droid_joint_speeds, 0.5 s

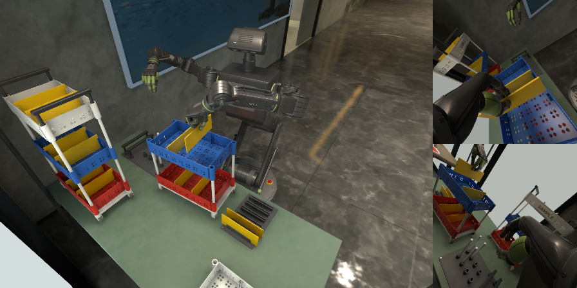R joints 103 125 -69 118 127 -68 -28, 274 -448 403, 35 17 -92, 83 40 39, 25, tips 15 27 124, 24 67 125, 6 67 125, -10 41 66, -21 40 59. L joints 113 21 -88 70 132 -74 -38, 491 -11 438, 0 -6 -100, 0 100 -6, 0, tips 15 -39 124, 24 -53 125, 6 -53 125, -10 -43 56, -22 -42 51. Torso joints 287. Base. Camera 1128 451 1002, -66 -39 -64, -50 87 -2

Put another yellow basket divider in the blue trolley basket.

[0.00, 0.00, 0.00, 0.00, 0.00, 0.00, 0.00, 0.74, 0.000, 0.000, 0.000, 0.000, 0.000, 0.000, 0.000, 0.000, 0.000, 0.000, 0.000, 0.000, 0.000, 0.000, 0.000, -0.05, 0.02, 0.00, 0.04, -0.02, 0.04, -0.04, 0.99, 0.000, 0.000, 0.000, 0.000, 0.000, 0.000, 0.000, 0.000, 0.000, 0.000, 0.000, 0.000, 0.000, 0.000, 0.000, 0.000, 0.000, 0.000, 0.000]
